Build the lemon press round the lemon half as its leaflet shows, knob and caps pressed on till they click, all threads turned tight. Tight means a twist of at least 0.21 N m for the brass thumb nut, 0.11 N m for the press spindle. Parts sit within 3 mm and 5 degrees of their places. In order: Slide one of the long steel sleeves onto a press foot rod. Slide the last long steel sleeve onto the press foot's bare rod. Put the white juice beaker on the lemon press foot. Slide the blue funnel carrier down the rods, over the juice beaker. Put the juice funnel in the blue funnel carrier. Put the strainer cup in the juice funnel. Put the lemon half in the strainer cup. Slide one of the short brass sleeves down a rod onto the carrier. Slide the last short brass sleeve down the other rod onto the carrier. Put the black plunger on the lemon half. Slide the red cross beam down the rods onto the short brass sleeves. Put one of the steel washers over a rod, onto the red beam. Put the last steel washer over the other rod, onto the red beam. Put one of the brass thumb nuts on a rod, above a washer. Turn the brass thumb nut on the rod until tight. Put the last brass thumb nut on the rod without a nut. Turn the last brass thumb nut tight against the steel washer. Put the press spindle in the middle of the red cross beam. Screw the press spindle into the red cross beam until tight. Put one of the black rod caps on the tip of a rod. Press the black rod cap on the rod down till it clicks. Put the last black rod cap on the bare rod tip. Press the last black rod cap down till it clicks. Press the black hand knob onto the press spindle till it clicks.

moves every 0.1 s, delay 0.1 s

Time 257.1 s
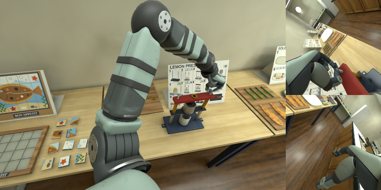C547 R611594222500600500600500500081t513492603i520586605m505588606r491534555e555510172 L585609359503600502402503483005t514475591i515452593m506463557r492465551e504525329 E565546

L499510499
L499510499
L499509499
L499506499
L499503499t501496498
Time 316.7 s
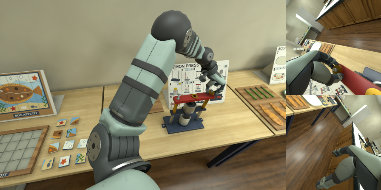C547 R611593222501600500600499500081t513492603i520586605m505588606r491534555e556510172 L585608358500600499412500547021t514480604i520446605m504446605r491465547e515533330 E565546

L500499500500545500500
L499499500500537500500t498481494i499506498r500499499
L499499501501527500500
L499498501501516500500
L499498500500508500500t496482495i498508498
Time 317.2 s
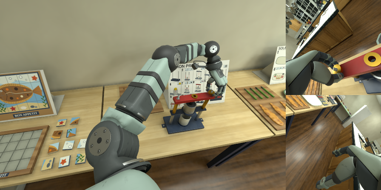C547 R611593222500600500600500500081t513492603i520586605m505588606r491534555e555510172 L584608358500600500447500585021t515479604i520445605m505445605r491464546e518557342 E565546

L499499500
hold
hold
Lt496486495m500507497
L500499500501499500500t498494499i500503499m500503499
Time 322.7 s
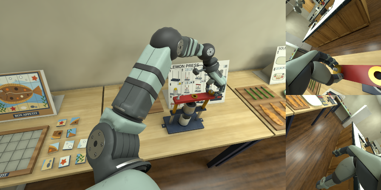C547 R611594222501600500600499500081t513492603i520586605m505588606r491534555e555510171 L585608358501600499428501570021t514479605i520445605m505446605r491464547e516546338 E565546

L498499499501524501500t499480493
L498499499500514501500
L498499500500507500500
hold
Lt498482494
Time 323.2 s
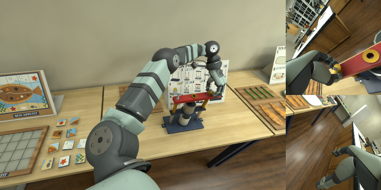C547 R611594222500600500600500500081t513492603i520586605m505588606r491534555e555510172 L584608359501600500449501586021t514478604i520443605m505445605r491464547e517558342 E565546

hold
Lt498485495i499510497m500507497
Lt499494499i500504499m500503499
Lt501500500i500499500m500500501
L499499499501498501500t500501500m500499500
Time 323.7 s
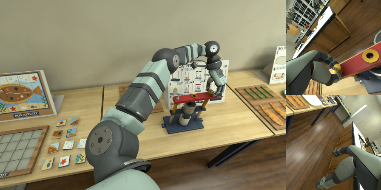C547 R611594222500600500600500500081t513492603i520586605m505588606r491534555e555510172 L584608359501600499449501586023t514479604i520443605m505444605r491464547e517558342 E565546

L498499499501496501500i499499500
L499499498500491501500t500501500m500499499
L499499498500484501500t500502500i500498500m500498500
L499499497500475500500t500506500i500495500m500494500r500501502
L499499497500467500500t500508500i500492500m500491500r500501504
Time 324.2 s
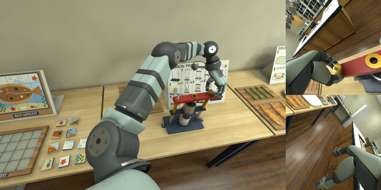C547 R611594222500600500600500500081t513492603i520586605m505588606r491534555e555510171 L584609358500600499424500565031t514483604i520438606m505440605r491465548e516547338 E565546

L499499498500459500500t499507500i500494500r500501504
L499499500501453500500t499504500r500501505e498456466
L498499501501451500500t499501500r500501504
L498500500501451500500r500501504
L499500500501450500500
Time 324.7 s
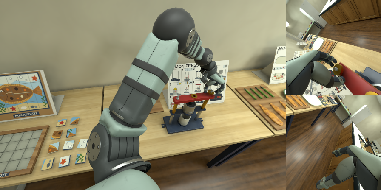C547 R611594222500600500600500500081t513492603i520586605m505588606r491534555e555510172 L584609359500600500401500490042t513488604i520434606m505434605r491466554e516524319 E565546

L499500499500450500500
L499499498500451500500
L500499498501451500500
L500500498501451500500
L500501497500450501500
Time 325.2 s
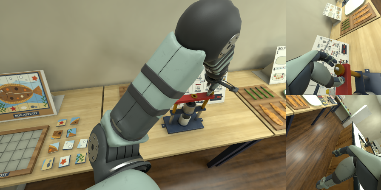C547 R611594222500600500600500500081t513492603i520586605m505588606r491534555e555510172 L583608360500600500460500408041t513488604i520434606m505434605r491466555e526521299 E565546

L500501498500450501500
L500501498500451500500
L500501497500451500500m501500500
L500501498500450500500
L499500498500454500500
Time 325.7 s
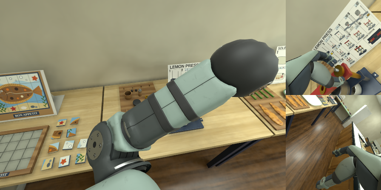C547 R611594222500600500600500500081t513492603i520586605m505588606r491534555e555510172 L583609360500600500552500414041t513488604i520434606m506434605r491466555e541535294 E565546

L499500498500460500500i500501500
L499501498500469500500t500496500i500504500m500504500
L498501498499479500500t500495500i500505500m500505500
L497499499499488501500t500495500i500506500
L497499500500494501500t500496500i500506500m500505500
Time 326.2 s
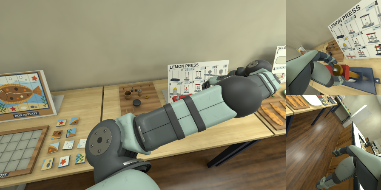C547 R611594222500600500600500500081t513492603i520586605m505588606r491534555e554510172 L583609359500600500583500445033t513484604i520438606m506438605r491466555e548553297 E565546

L498500499500498500500t500496500i500506500m500505500
Li500506500
L498500500500503500500t500496500i500506500m500505500
L498500500500506500500t500501500i500502499m500505500
L498499500500514500500
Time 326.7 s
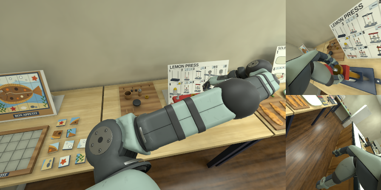C547 R611594222500600500600500500081t513492603i520586605m505588606r491534555e555510172 L583609359500600500582500443025t513482605i520445606m506444605r491466555e548552297 E565546

L498499500500524500500t500495499i500505499m500501499
L498499501500533500500t500486497i499508498m499503498r500500498
L498499500500542499500t500482496i499509498m499504498e477457495
L498499500499547499500t500483496r500500497
L498499500499549499500t500483496i499509498m500505499
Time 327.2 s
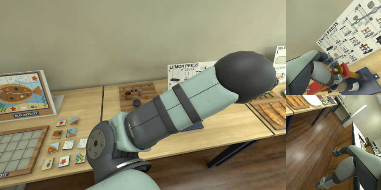C547 R611594222500600500600500500081t513492603i520586605m505588606r491534555e555510172 L583609359500600500527500404022t513480604i520446605m505446604r491466553e537531294 E565546

L499499501500548500500t500482495i498511497m500506498r500500498
L499499501500548500500t501480494i498512496m500507497r500500498
L499500501499549499500r500500498
L498500501499548499500r500500498
L498499501500548500500i498512496r500499498
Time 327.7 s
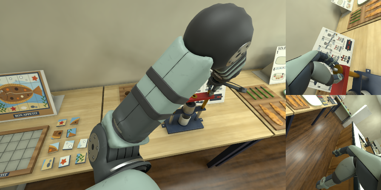C547 R611594222500600500600500500081t513492603i520586605m505588606r491534555e555510172 L583609359500600500439500421021t513480604i520446606m505446604r491466550e523520303 E565546

L499499500500548500500
L499499500500549500500
L499499500500549500500t500484495i498511496m500505498r500499498
L499499500500549500500t500487497i498510497m500504499
L499499500500548500500t500485496i498511497
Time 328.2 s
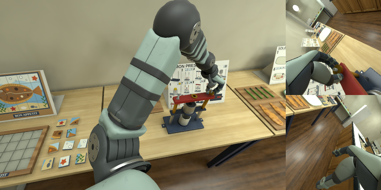C547 R611594222500600500600500500081t513492603i520586605m505588606r491534555e555510172 L584609359500600500400500502022t513480604i520446605m505446604r491465548e515525322 E565546

L499499499500549500500t500482495m500505498r500499499
L500499498500549500500t500480494i499513496m500506498
L499499499500544501500i499512496
L499499499500536501500
L498499500500526500500
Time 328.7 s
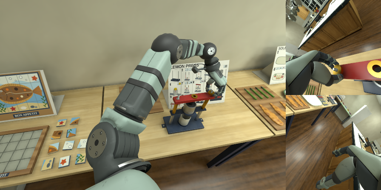C547 R611594222500600500600500500081t513492603i520586605m505588606r491534555e555510172 L584609358500600500440500580021t513480604i521446606m505446605r491464547e517550340 E565546

L498499500500516500500
L498499500500508501500
hold
Li497514495
hold
